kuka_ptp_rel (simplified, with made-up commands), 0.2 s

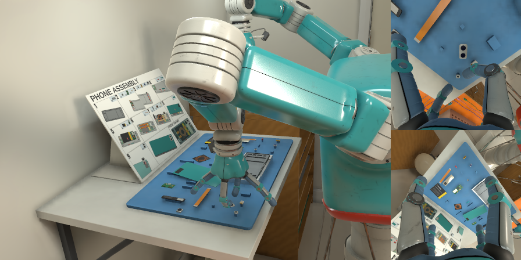R joints 115 64 -74 104 121 -100 -22, 404 -192 264, 0 0 -100, 1 100 0, 126, tips 0 -73 123, 72 0 123, 0 72 123, -72 0 123. L joints 120 68 -116 138 -81 57 -8, 322 221 44, 0 -1 -100, -1 -100 1, 28, tips 0 24 111, 96 0 108, 0 -17 111, -96 0 108. Torso joints 340. Base. Camera 83 892 480, 40 -85 -33, -91 -39 -9

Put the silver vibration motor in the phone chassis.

L: PTP_REL {A1 -1.02, A2 -0.45, A3 -0.40, A4 0.13, A5 -1.62, A6 -0.64, A7 0.89}
L: GRIP(22.5)
L: SET_thumb({thumb_x 0.0, thumb_y -5.3, thumb_z 0.0})
